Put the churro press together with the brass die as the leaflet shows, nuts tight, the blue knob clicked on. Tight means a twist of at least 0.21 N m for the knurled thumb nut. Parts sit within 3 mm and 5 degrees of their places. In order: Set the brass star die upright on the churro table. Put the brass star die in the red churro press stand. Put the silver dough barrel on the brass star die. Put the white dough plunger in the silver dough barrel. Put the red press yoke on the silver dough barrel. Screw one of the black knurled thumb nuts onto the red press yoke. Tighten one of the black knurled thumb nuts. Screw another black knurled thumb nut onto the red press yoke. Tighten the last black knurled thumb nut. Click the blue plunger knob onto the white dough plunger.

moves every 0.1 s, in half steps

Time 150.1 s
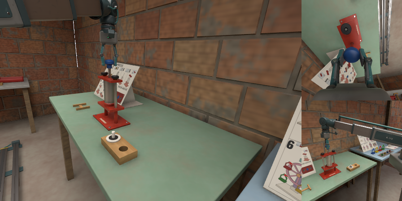C518 R452513432500600500409500459041e446462408

R500468500
R500464500
R500476500
hold
hold
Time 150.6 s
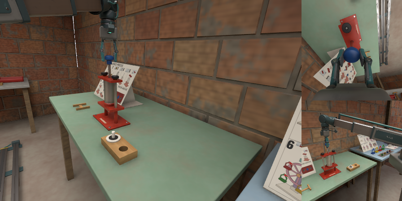C518 R452508432500600500409500459041e446457408

hold
hold
R500512500
R500522500
R500530500
R500528500
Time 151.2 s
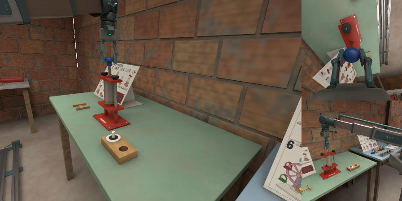C518 R452511432500600500409500459041e446460408

R500520500
hold
hold
hold
R500502500500500500540
R500502500500500500540
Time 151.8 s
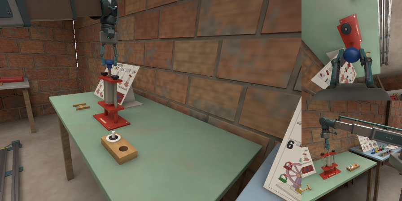C518 R452513432500600500409500459041e446462408

R500502500500500500540
R500502500499500498540
R500500500499500498540
R500500500500500500537
hold
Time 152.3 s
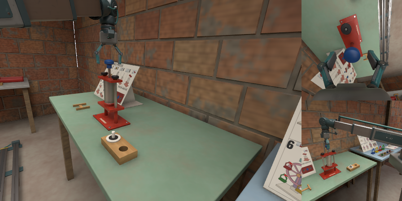C518 R452513432500600500409500459092e445462408

hold
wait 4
R500494500
R500484500
R500464500
R500440500
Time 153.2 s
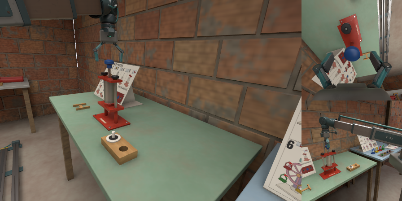C518 R452512432500600500409500459096e446460408

R500420500
R500408500
R500414500
R500432500
R500456500
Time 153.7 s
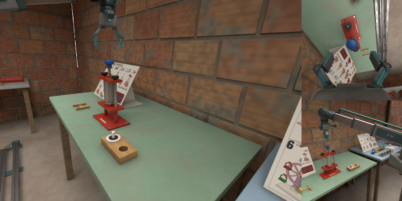C518 R452495432500600501409500459096e446446409

hold
hold
hold
hold
hold
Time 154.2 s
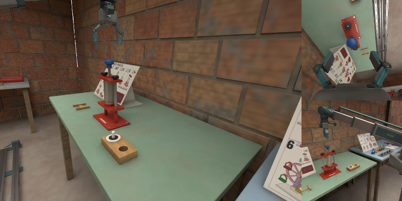C518 R452492432500600500409500459096e446443409

hold
hold
hold
hold
hold
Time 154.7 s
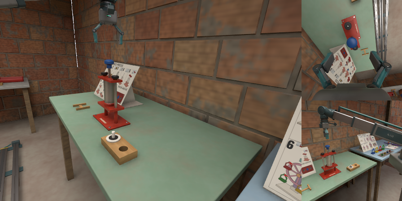C518 R452492432500600500409500459096e446443409

done
